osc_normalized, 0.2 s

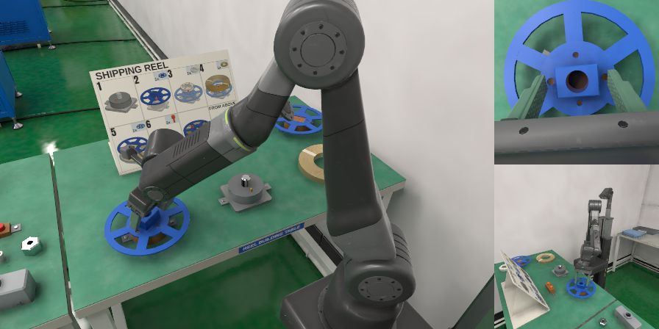R 438 341 864, 32 22 -92, 56 -83 0, 71. Base. Camera -178 408 1464, 69 -37 -62, -46 -89 2

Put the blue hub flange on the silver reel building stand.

[0.022, 0.012, -0.060, 0.000, 0.000, 0.000, -0.29, 0.000, 0.000, 0.000]
